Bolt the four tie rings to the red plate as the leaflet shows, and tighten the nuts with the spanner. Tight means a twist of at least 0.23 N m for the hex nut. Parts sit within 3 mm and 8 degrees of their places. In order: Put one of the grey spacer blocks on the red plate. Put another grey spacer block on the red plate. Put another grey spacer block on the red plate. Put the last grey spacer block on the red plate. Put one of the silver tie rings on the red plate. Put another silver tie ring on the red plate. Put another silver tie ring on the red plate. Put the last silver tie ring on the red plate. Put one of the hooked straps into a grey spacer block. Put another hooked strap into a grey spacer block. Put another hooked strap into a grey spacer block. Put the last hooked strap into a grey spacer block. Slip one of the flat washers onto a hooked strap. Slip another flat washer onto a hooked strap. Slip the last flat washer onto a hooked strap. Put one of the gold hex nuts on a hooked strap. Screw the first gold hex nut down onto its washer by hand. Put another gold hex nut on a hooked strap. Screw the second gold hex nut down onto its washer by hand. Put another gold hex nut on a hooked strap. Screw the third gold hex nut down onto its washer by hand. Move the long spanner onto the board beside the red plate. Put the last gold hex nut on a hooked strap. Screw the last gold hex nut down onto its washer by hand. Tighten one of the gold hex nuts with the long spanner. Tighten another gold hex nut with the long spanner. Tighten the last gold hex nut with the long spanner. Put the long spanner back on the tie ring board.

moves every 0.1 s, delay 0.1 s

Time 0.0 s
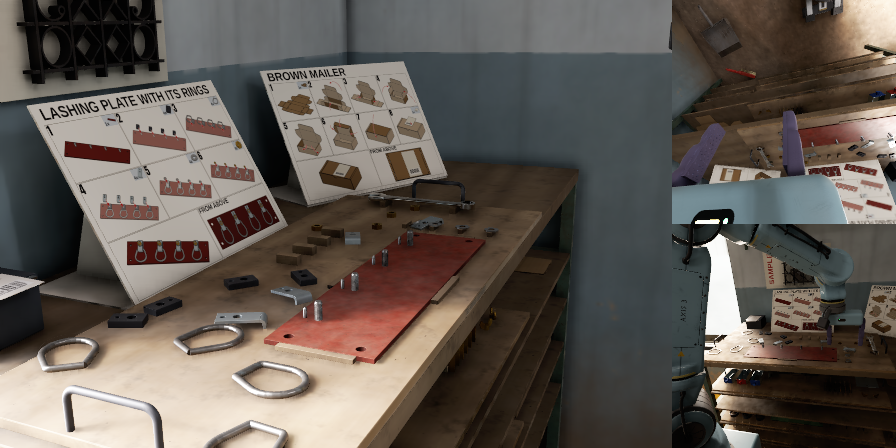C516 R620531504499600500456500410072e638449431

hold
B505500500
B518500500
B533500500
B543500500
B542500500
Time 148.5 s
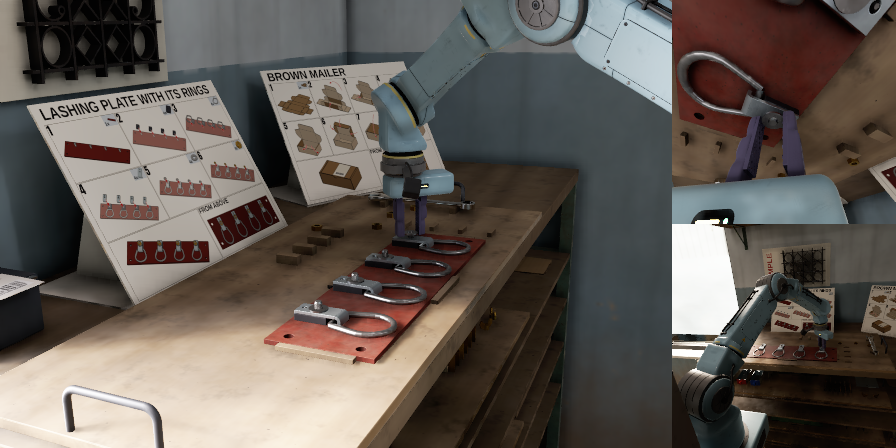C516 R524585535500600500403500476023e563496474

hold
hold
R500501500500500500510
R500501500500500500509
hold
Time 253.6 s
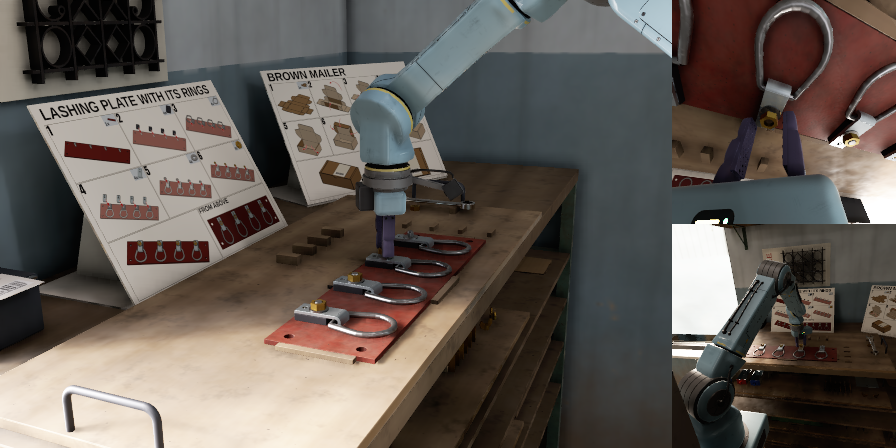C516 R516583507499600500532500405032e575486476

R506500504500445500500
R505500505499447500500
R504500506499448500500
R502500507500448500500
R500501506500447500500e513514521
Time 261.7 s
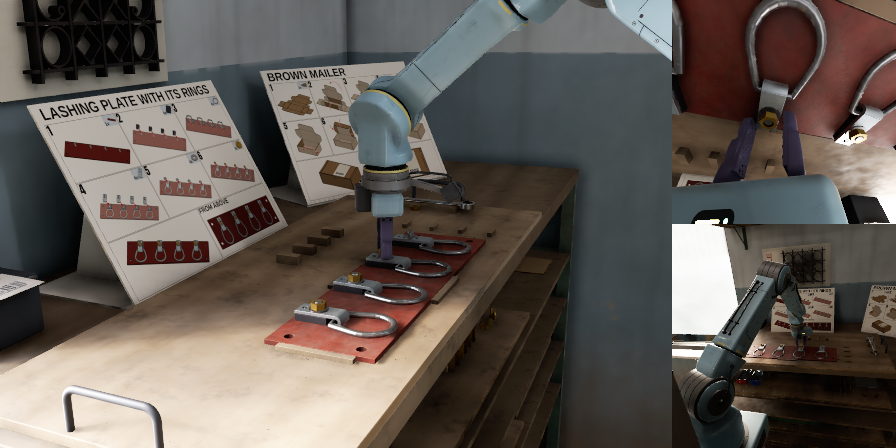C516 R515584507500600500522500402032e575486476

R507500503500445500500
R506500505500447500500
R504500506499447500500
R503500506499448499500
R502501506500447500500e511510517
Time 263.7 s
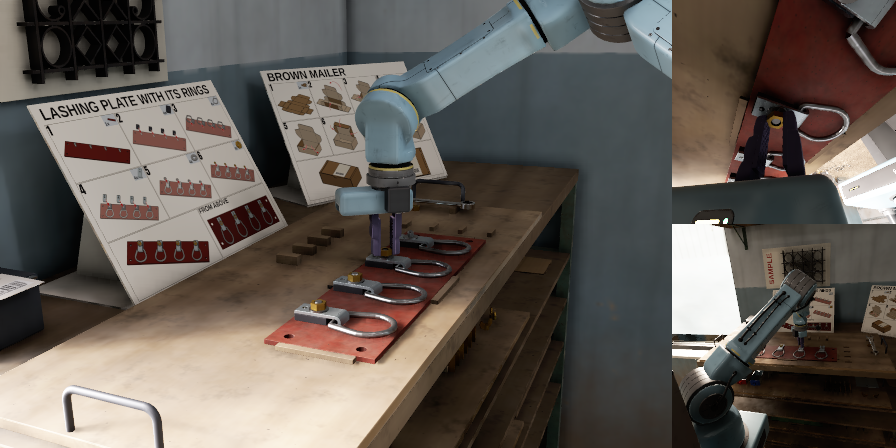C516 R517584511500600499600500499016e584493488

R500500496501554500500e487487481
R499500496500554500500
R498500496500555500500
R498500497500555500500
R497500497500556499500
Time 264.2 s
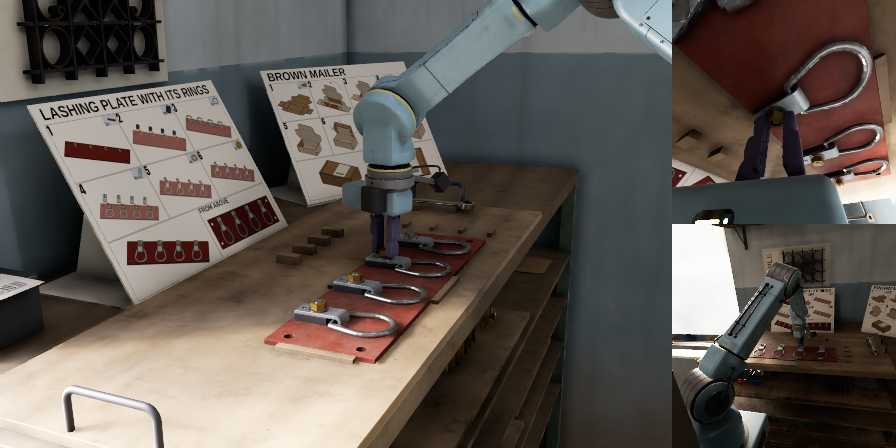C516 R516584509499600500551500414016e577488479

R497500498500556499500
R497500499500556500500
R497500500500556500500
R497500500500556499500
R497500501500555499500
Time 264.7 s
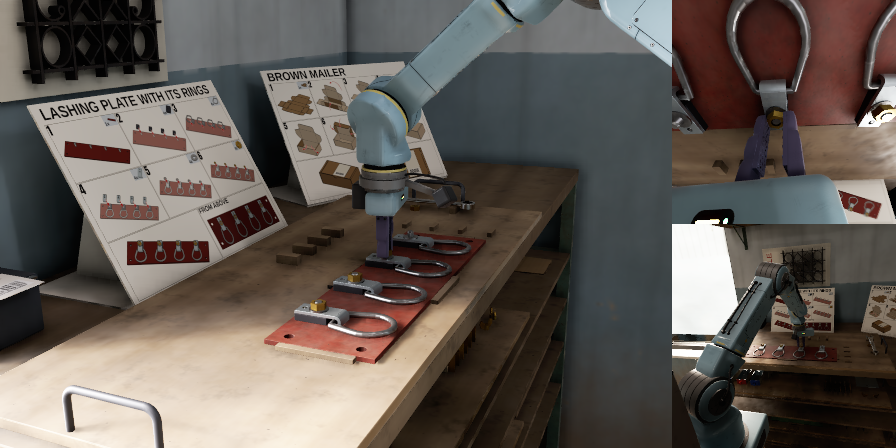C516 R514584509499600500452500413016e570487472

R498500501501556499500
R498500502501556500500
R499500502500556500500
R500500503500556500500e489503489
R500500503500556500500
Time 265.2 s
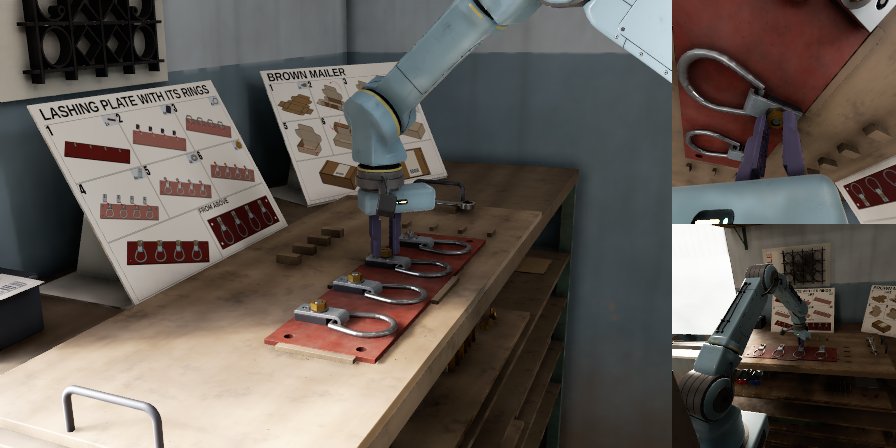C516 R513584511500600501400500497016e563488465

R501500503500556500500
R502500502500556500500
R502500502500556500500
R503499502500555500500
R503499501500555500500
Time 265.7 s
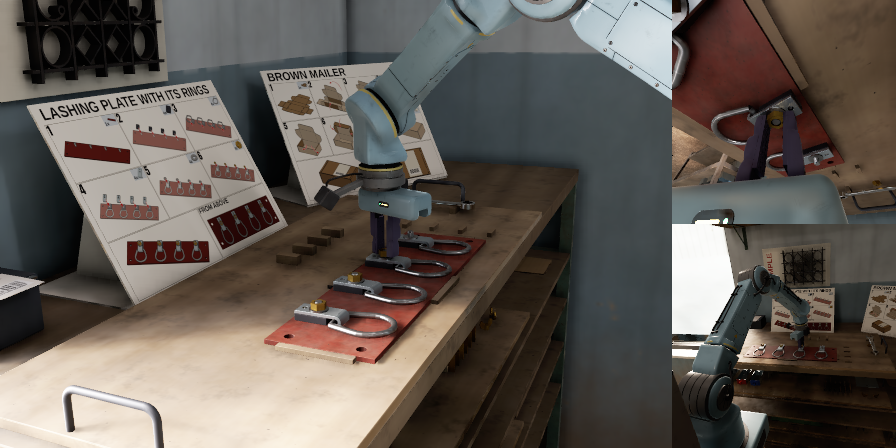C516 R514584513500600500448500585016e556490458

R504499500500555500500
R504499500501555500500
R504499499501555500500
R504499498501556500500e489506486
R503499498501554500500
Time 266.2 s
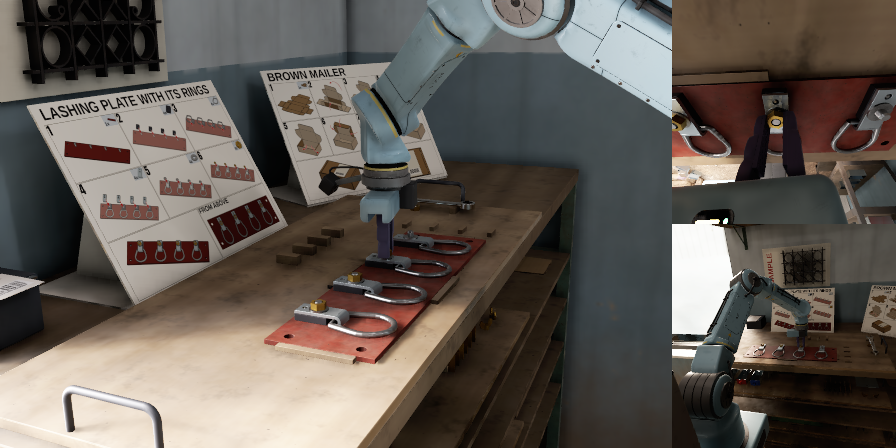C516 R516585512500600500547500588016e549494450

R503499498500546500500
R502499498501535500500
R501499499501520500500
hold
hold
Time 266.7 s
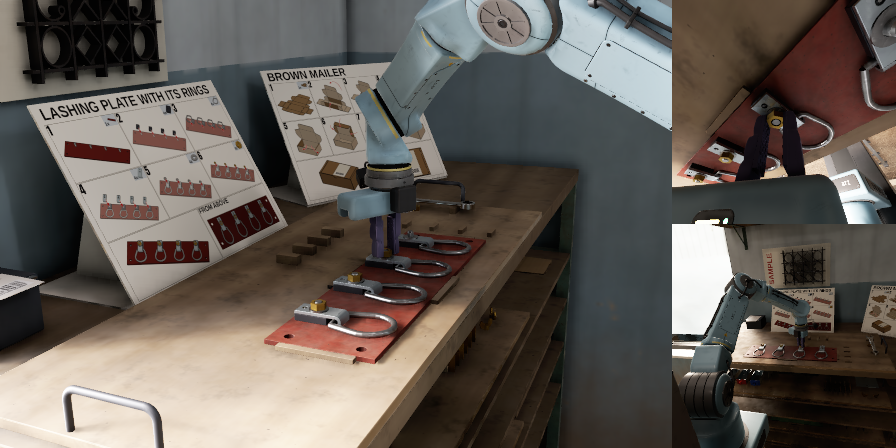C516 R516585512500600500586500551016e545496445

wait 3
R501498500
hold
hold
R501498500500500500516
hold
hold
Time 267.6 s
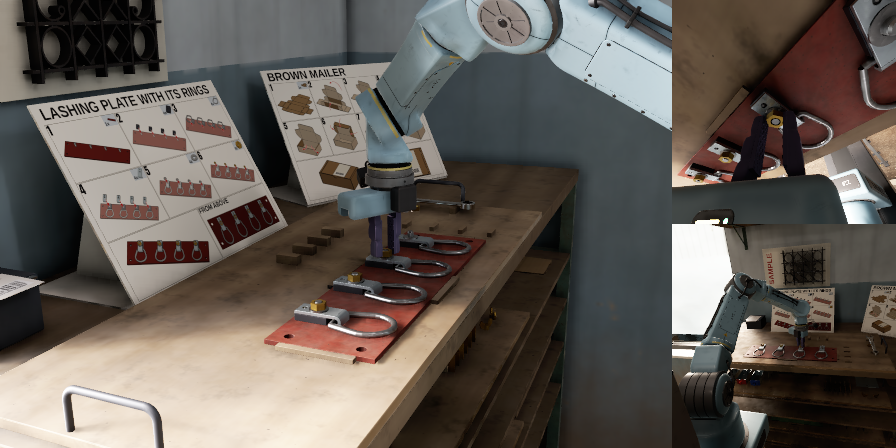C516 R517584512500600500586500551029e545496445

hold
R501501500
R503501502
R504501504500494500500
R501500504500482500500
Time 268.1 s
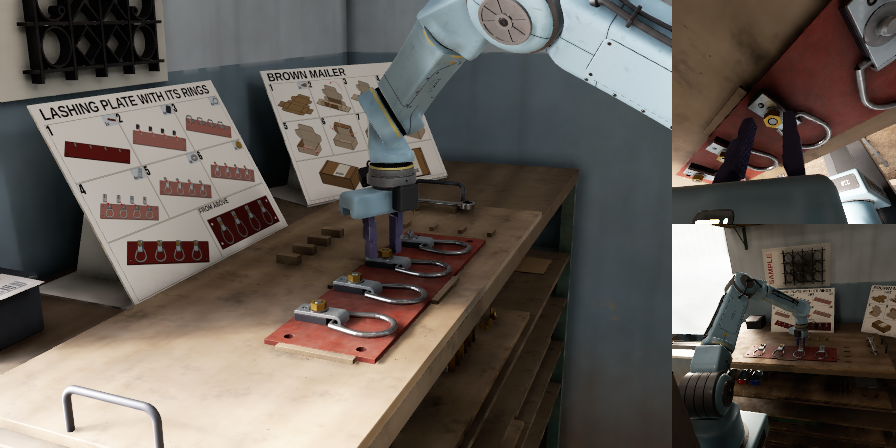C516 R518584512500600500584500554032e546496446

R498500504500469500500
R496500504499456500500
R494500503499448500500
R493500503500445500500
R493500501500444500500
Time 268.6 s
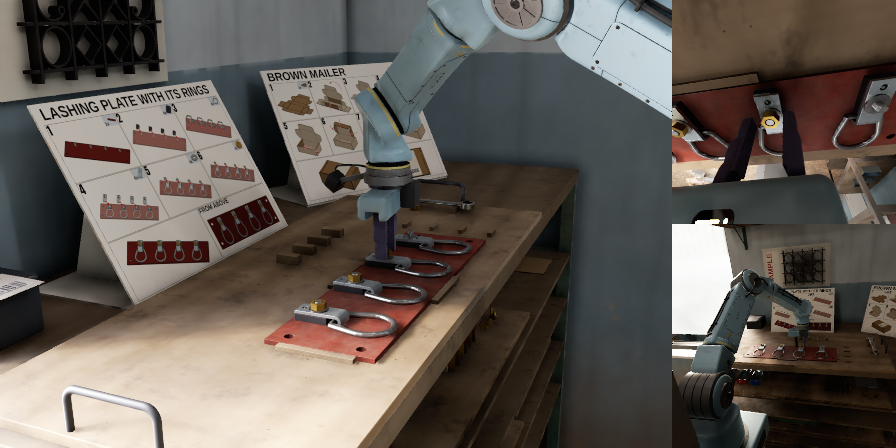C516 R515584514500600500517500599032e551493453

R493500500499445500500
R493499498499445499500
R493499497500445500500
R494500495500445500500
R496501494499445499500
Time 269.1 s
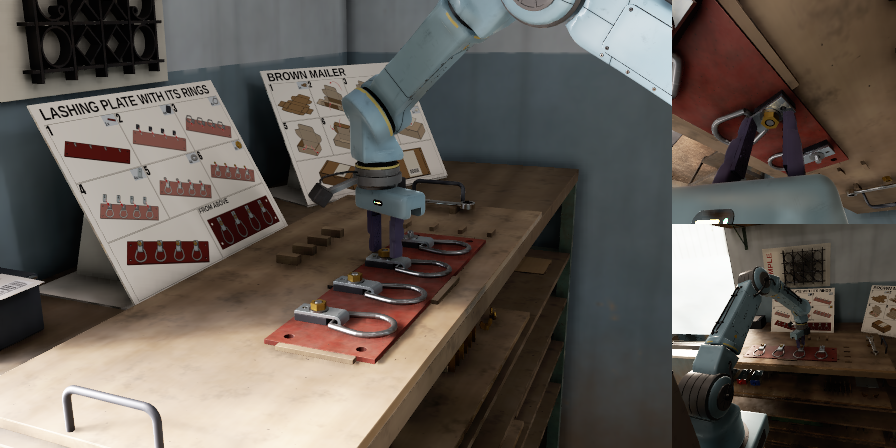C516 R512584513500600501424500564032e557491460

R497500493499445499500
R499500493499445500500
R500500493500445500500
R501500493500444500500
R503500493499445500500
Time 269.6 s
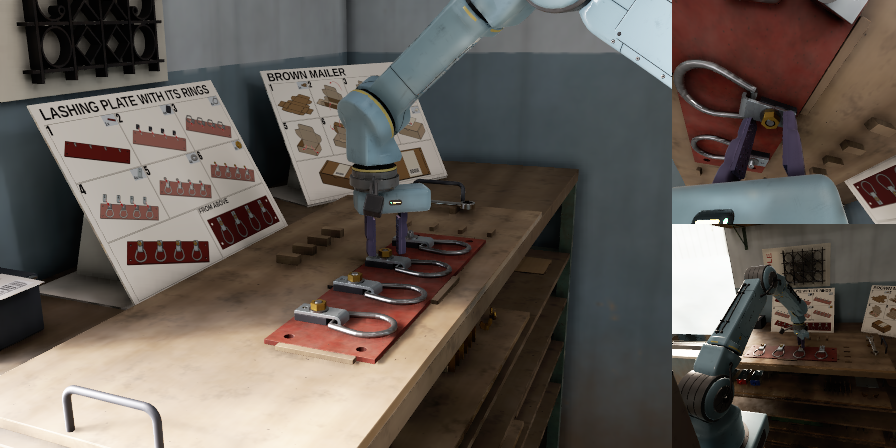C516 R511584509500600501406500466032e563488466

R505500494499445500500e516495515
R505499495500445500500e516496515
R506499496500445500500
R507500497500445500500
R507500499500445500500
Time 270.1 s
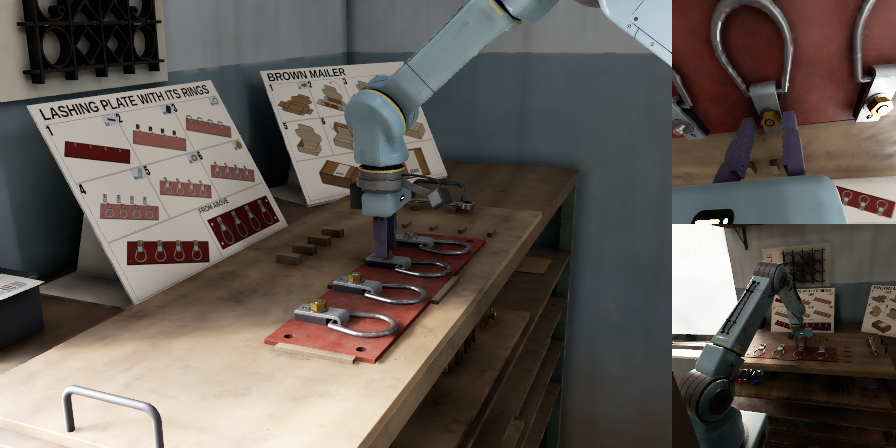C516 R514584507500600500481500402032e572486473

R507500501499445500500
R507501502499445500500
R507501503500445500500
R506499504500446500500
R505499505500447500500
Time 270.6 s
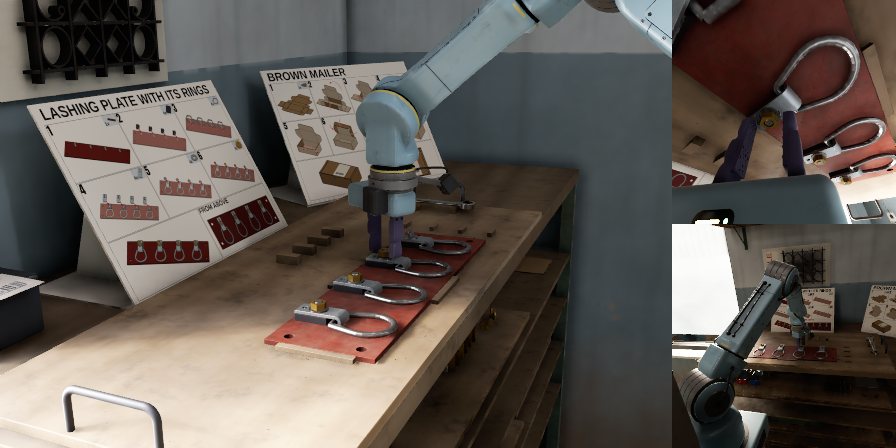C516 R518584508500600500574500433032e580487481

R503500507500448500500
R501501506499447500500e513513519
R497501506499445500500e517522528
R495500506500448500500e517527530
R496500504500458500500e511519519
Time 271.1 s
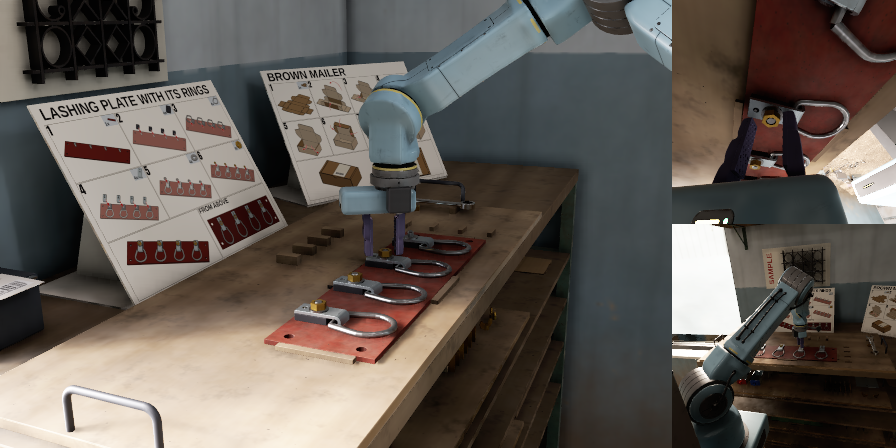C516 R518584511500600500596500526032e588496492

R498500503500471500500e504509508
R499500501500485500500
R500500500500495500500
hold
hold
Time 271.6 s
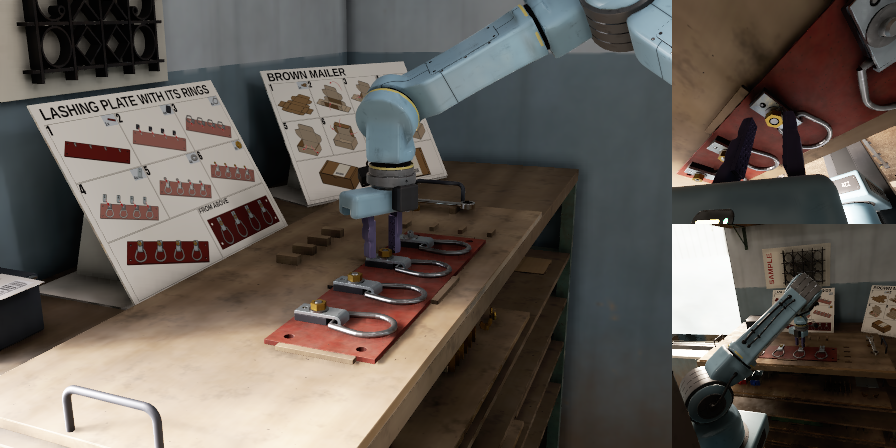C516 R517584512500600500586500552032e589498494

hold
hold
R499501500
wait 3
R499500499500500500484
R498501499500502500500
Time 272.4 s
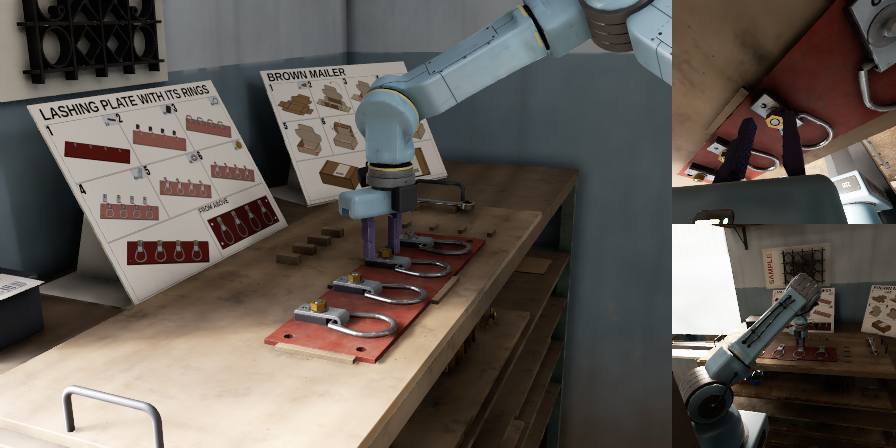C516 R517584512500600500586500552032e589499494

R499501499500513500500
R499501498500526500500
R499501496500539500497e488486484
R499501495500549500500e480478472
R499501495500554500500e481481474
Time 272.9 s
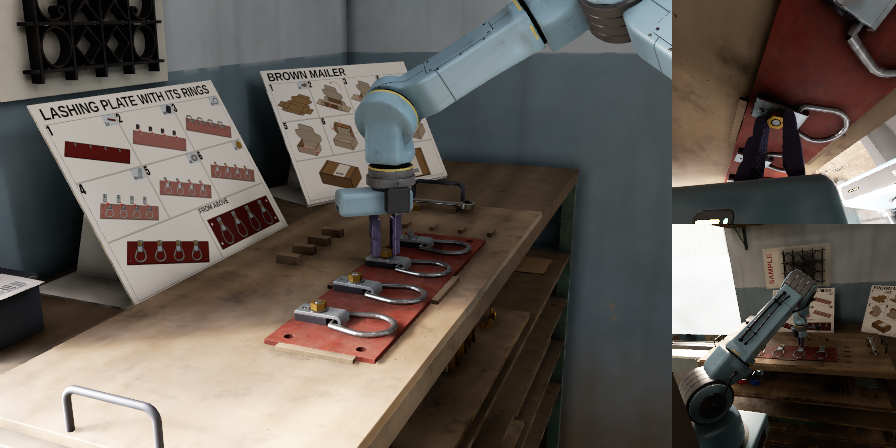C516 R517584511500600500600500499017e584493488

R498501495500554500496
R497501496500553500509
R496501496501554500500
R496501497501555500500
R495501497500556500500
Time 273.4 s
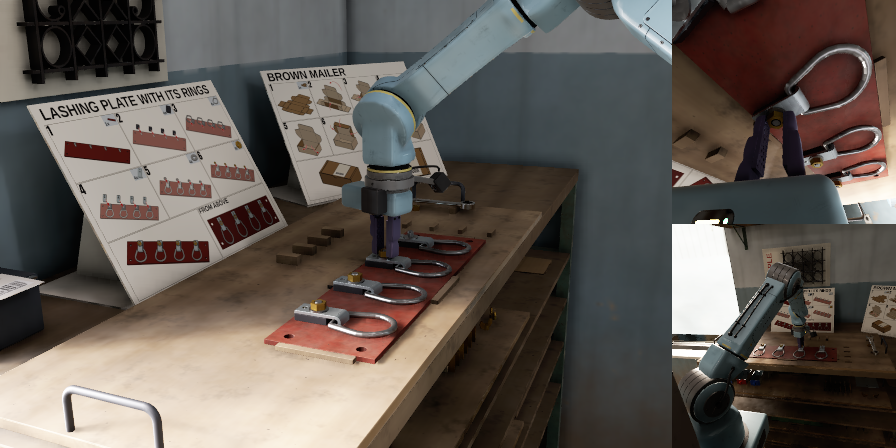C516 R516584509500600500552500415016e577488479

R495501498500555500500
R494501499501555500500
R495501500501556500500
R495501501500556501500
R496501501500555501500
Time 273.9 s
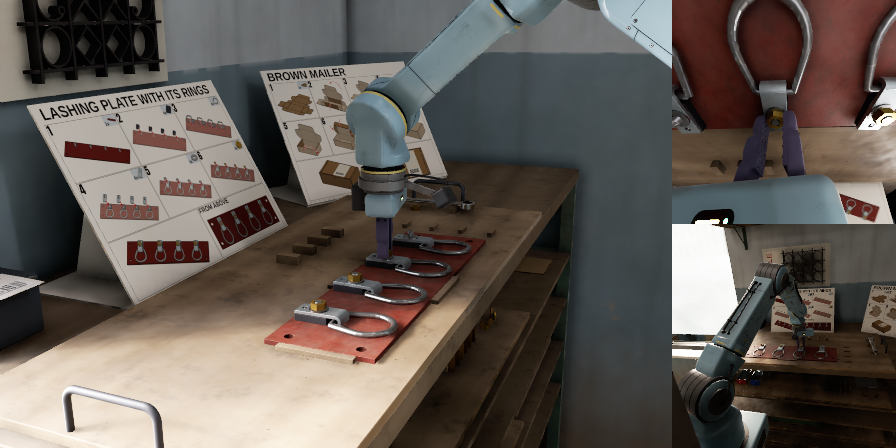C516 R514585509500600500453500412017e569487472

R496501502500555500500
R497501502500555500500e488503489
R497501502500555500500
R498501503500555500500
R499501503500555500500
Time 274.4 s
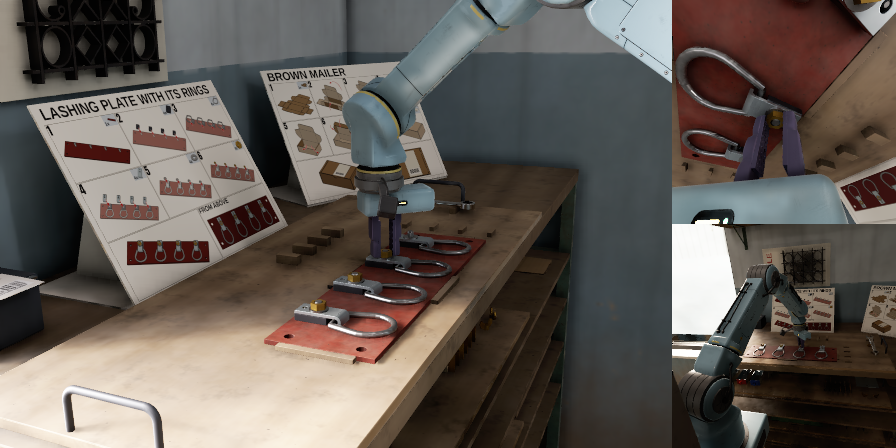C516 R513585511500600501400500495017e562488465

R499500503500555500500
R500500503500555500500
R501501502500555501500
R501501502501554501500
R501501502501546500500
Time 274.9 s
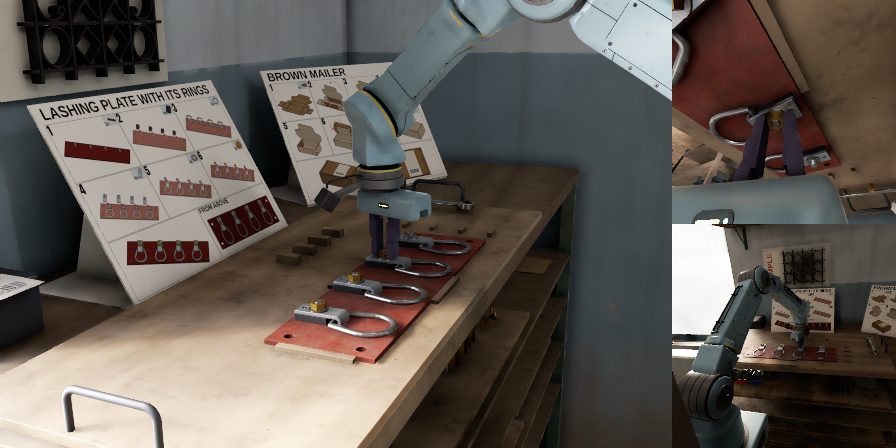C516 R513585512500600500436500577017e557490460

R501501501500536500500
R502500501500527500500
R501500500500521500508
R501500500500516500500
R501500500500513500500
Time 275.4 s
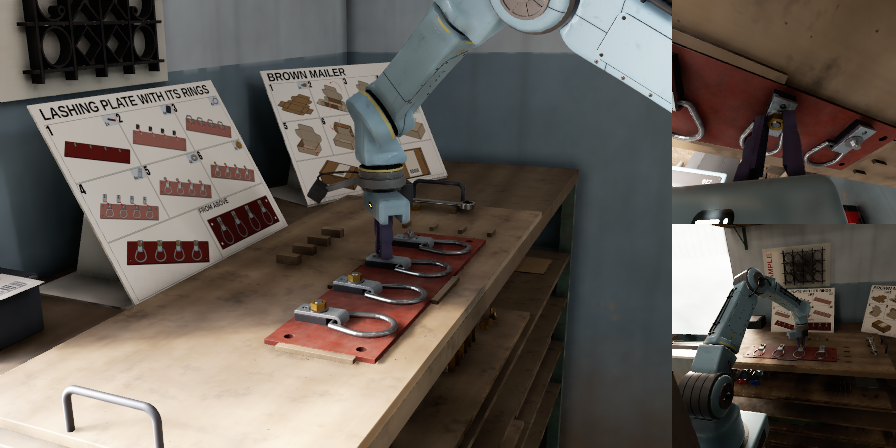C516 R514585513501600500490500599017e552492454

R501500500500508500500
hold
hold
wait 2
R500500499500500500510
R500500499500500500508
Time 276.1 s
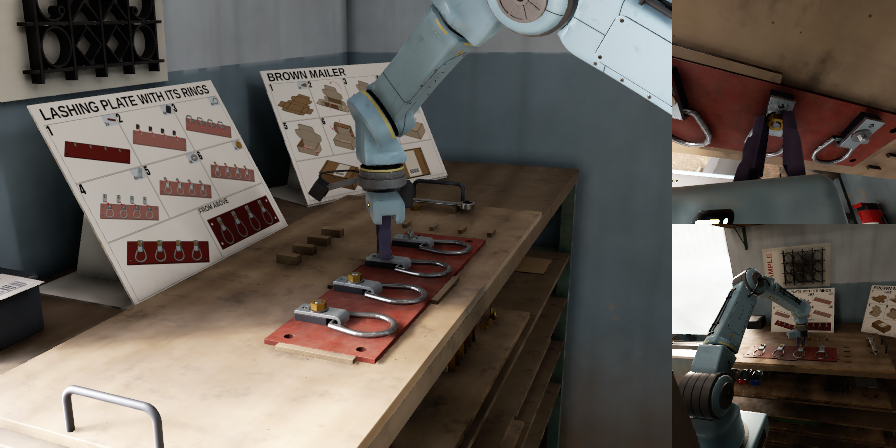C516 R514585513501600500496500600018e552493454

hold
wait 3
R500499500
R501496502
R501489505500497500500
R503484509500492499500
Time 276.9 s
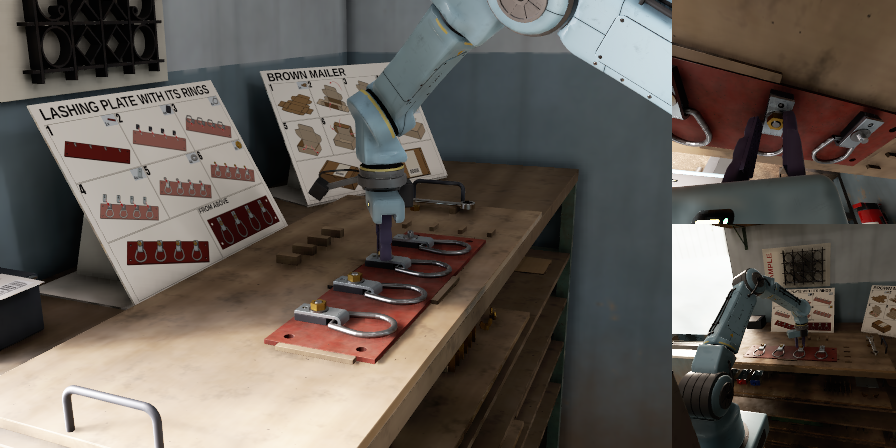C516 R514584513501600500496500600025e552492454

R506487521501479496500
R510494534501466494521
R512499542502460494500
R513499542503458494500
R513500541505457494500
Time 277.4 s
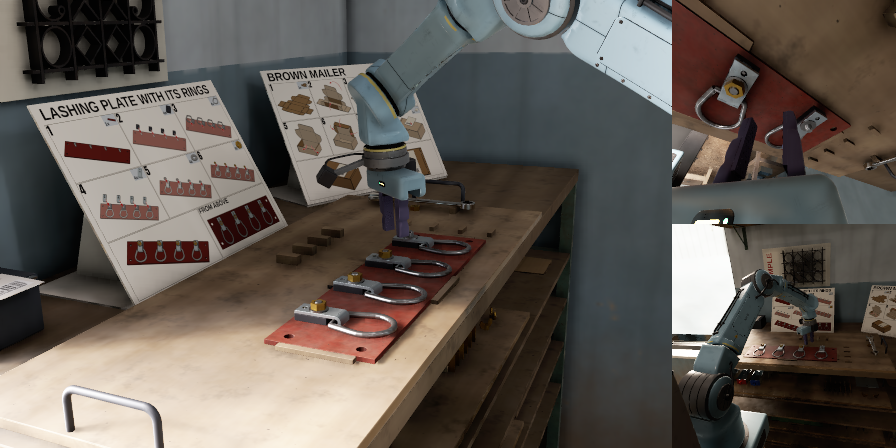C516 R519579529507600505446500584044e557495466

R514501542506456495500
R515500541506457496500
R516500541506457497500
R516500540507457499500
R516500540507457500500
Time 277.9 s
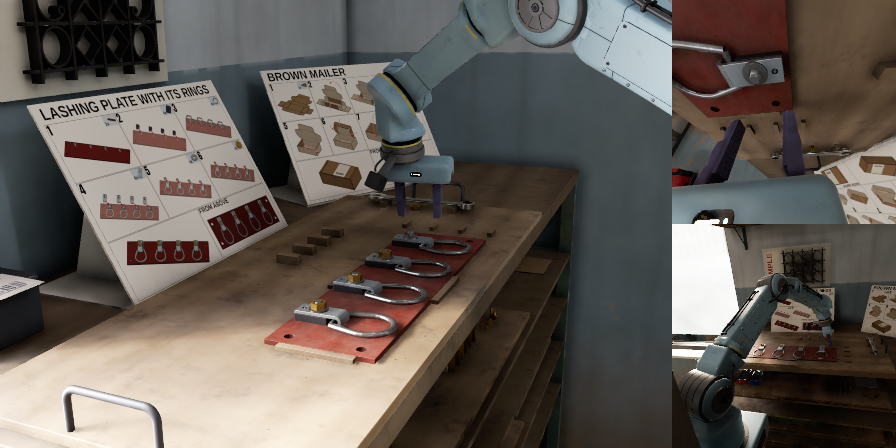C516 R528579551504598522402500519046e567497478

R517500540507457501500e538499532
R517501540507458502500e544503535
R517500538506460504500
R516500535505462504500
R515500534505465504500
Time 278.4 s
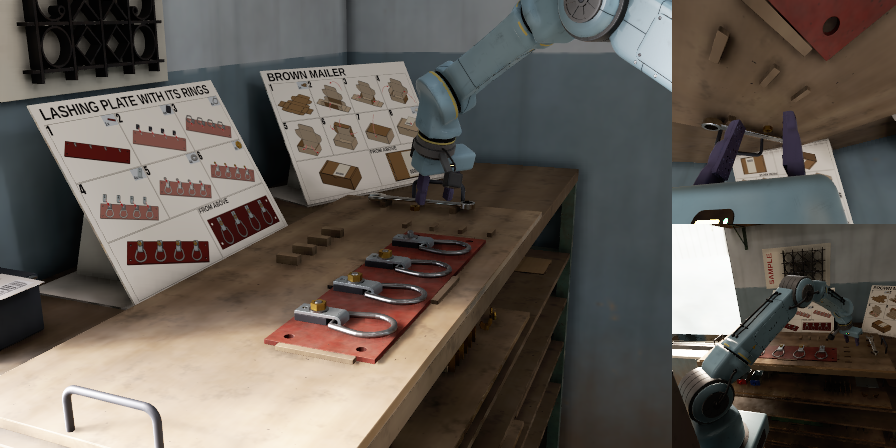C516 R537579572481594529417500444046e590500496

R514501533504466505500
R513502527502472505500e532534527
R510504518501482504500e520528518
R504504509501491502500
R500503503
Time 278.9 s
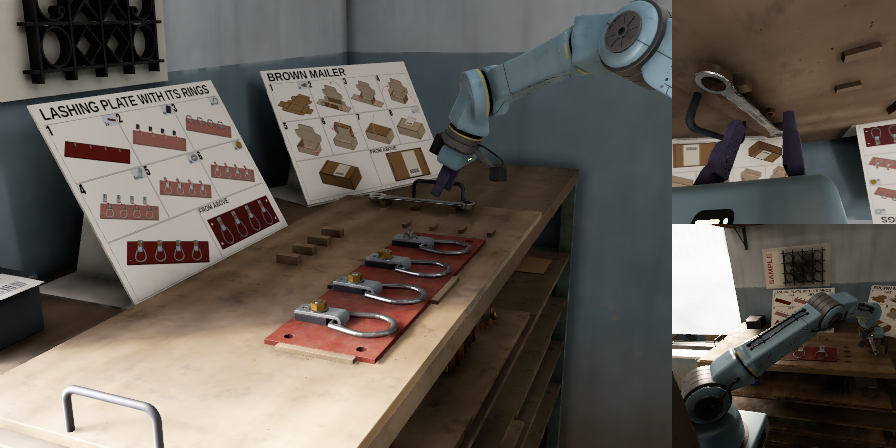C516 R544580586463591520453500412046e603515507

hold
R500500500500500501500
hold
hold
hold
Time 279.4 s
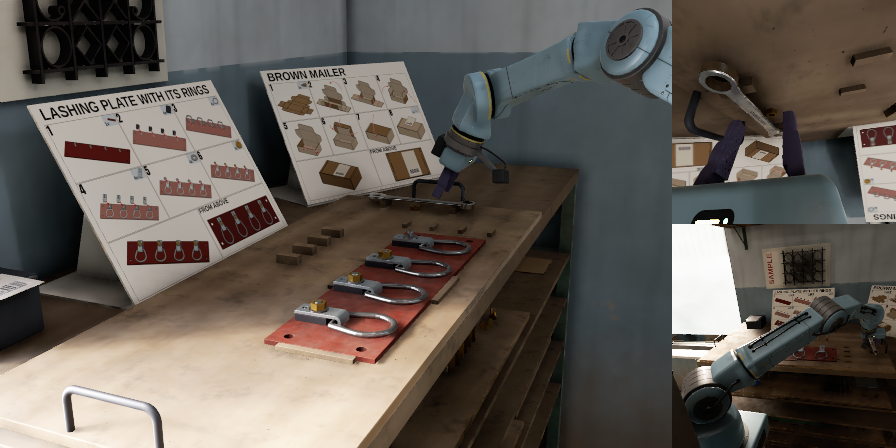C516 R545581586461590520455500411046e603515507

hold
hold
R503501505500500500482
R505502511500501499500
R507504514
R505505512
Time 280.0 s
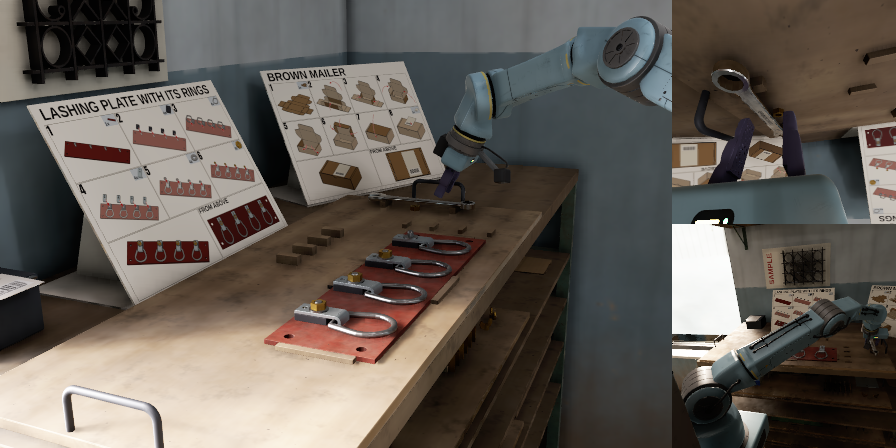C516 R546581590462590520454501411028e602520508

R505507510499500500500
R503509507
R502510503
R501509501
R500507500
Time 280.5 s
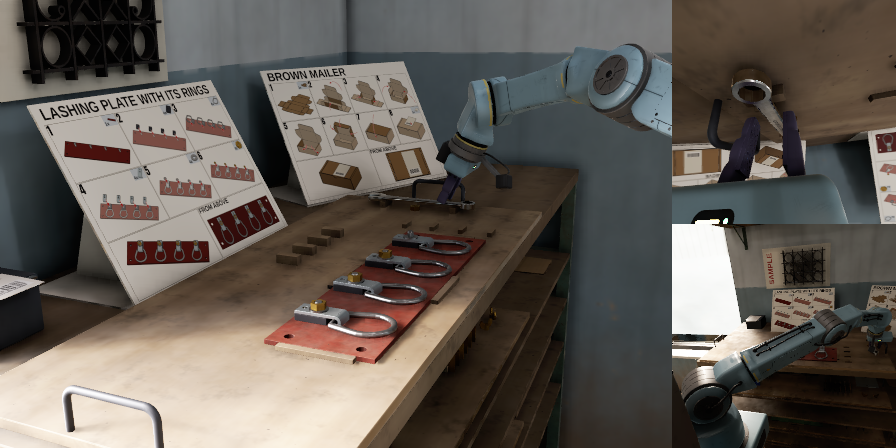C516 R548586593462591519454500411028e601527510

R500505500
R500502500
hold
hold
R500500500500500500472
hold
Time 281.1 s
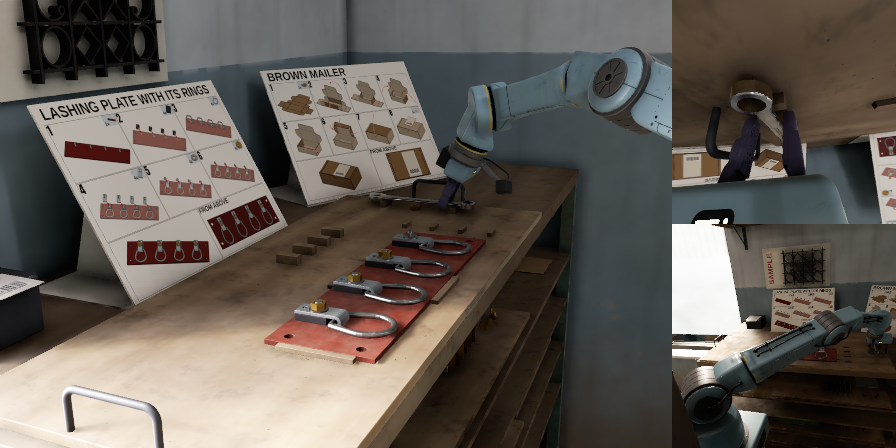C516 R548587593462591519454500411028e601528510

hold
hold
hold
hold
hold
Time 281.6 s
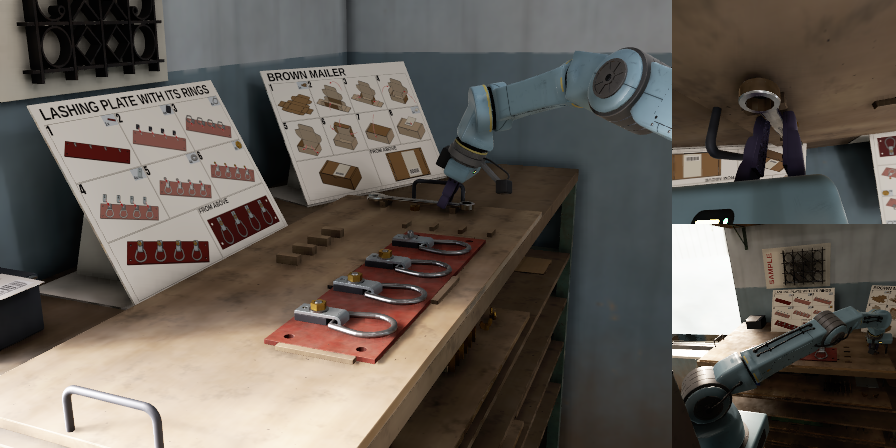C516 R548587593462591519454500411016e601528510

hold
R500491496
R499484492
R499484483
R500493474
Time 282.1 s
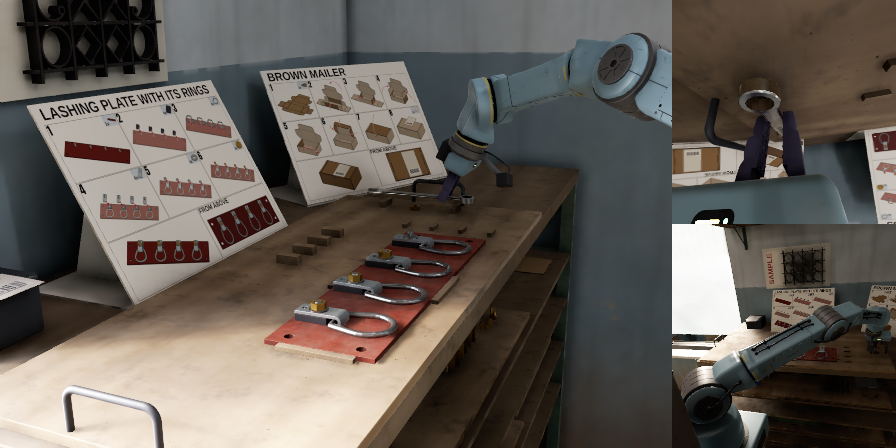C516 R548583589463591519454500411016e603519508

R500497467
R499499462500499501500
R498501458
R498501456500499500500
R499504459500498500500
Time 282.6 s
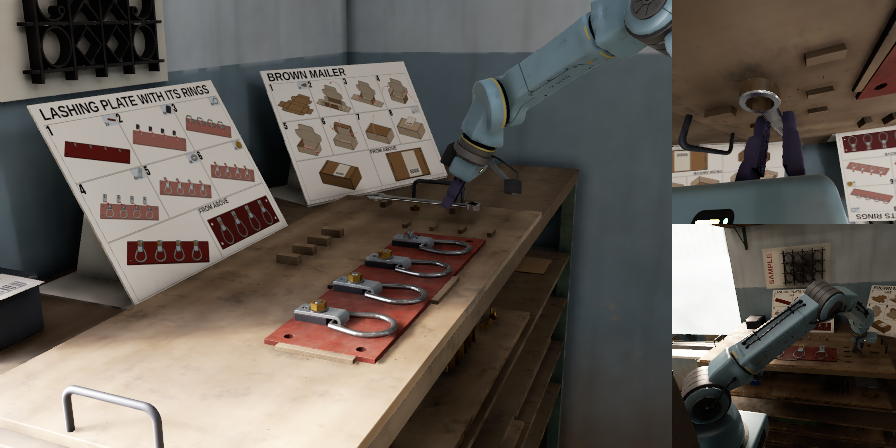C516 R546583568462590519455500411016e609498501

R500510468
R500514480
R499512491
R500509497
hold
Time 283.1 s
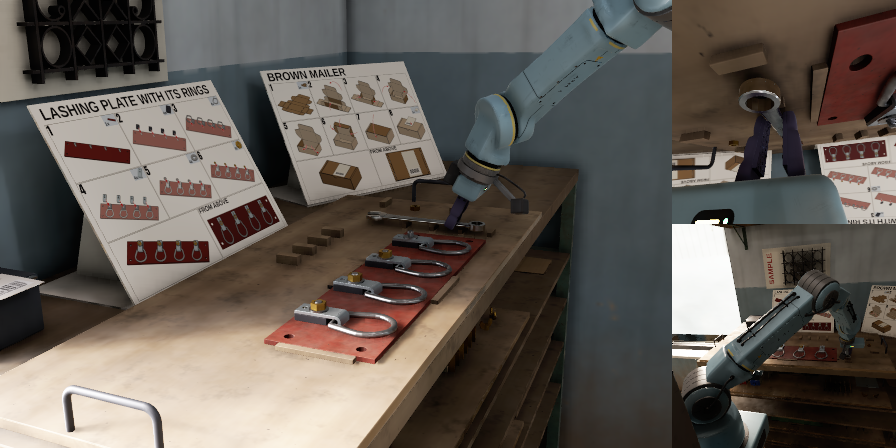C516 R546588558462591519456500410016e609495499

hold
hold
R500502500500500500510
hold
hold
hold
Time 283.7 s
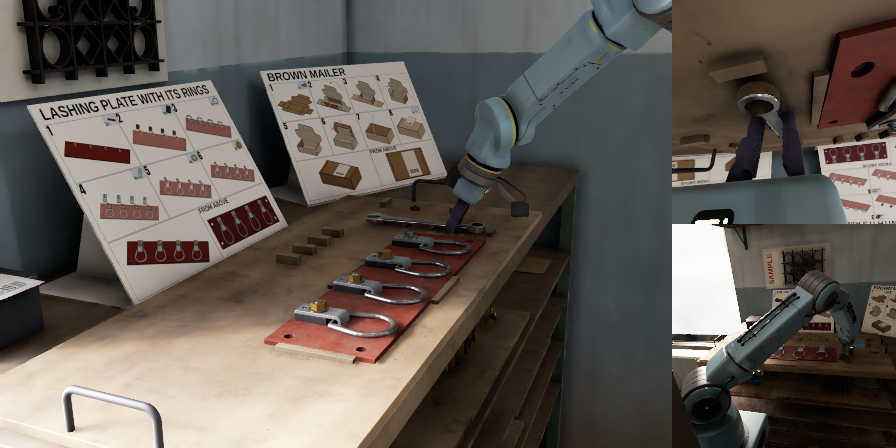C516 R546589558462591519456500410026e609495499

hold
hold
R499498499
R499495498
R499486499
R499478501499499499500
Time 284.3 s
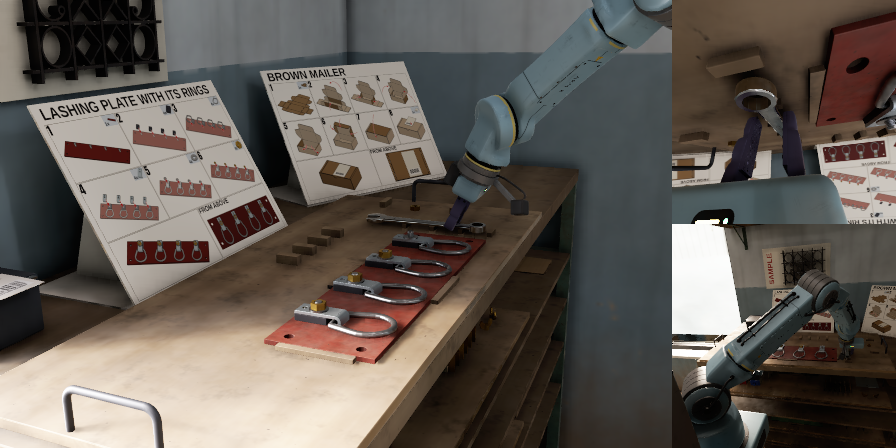C516 R546586558462590519456500410026e609493498

R499476507498491493500
R499478513496484488500
R499483516495481485500e476517504
R499489516497480485500
R497494515498480485500
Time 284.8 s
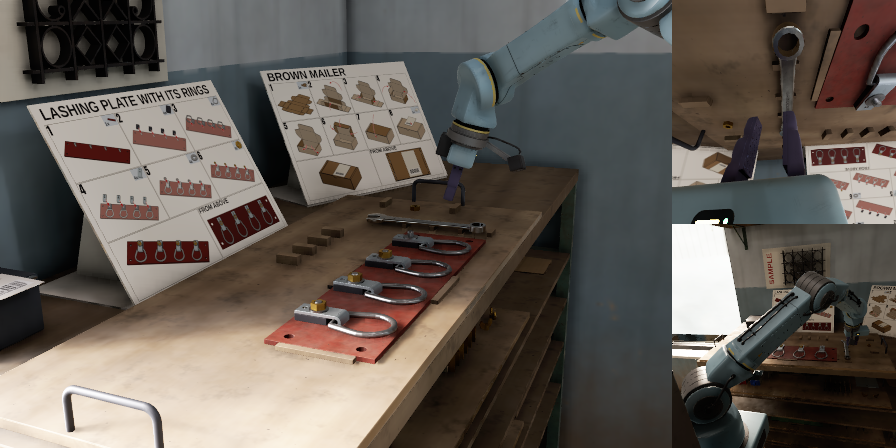C516 R545575564478597505482501402026e601498499

R499498516498480484500
R499499514500480484500
R499500512502481485500
R501500512502481485500
R501501512503479484500
